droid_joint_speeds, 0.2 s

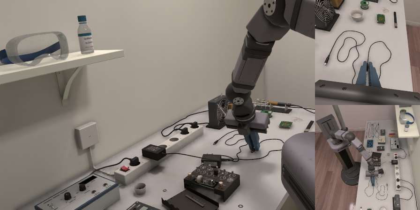R joints -19 63 83 -64 28 109, 636 80 700, 45 -28 -85, -54 -84 -1, 7. Torso joints 744. Camera -329 332 1161, 96 7 -28, 4 -99 -10

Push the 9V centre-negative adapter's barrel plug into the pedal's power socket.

[-0.02, -0.09, 0.08, 0.02, 0.01, 0.00, 1.00, 0.000]
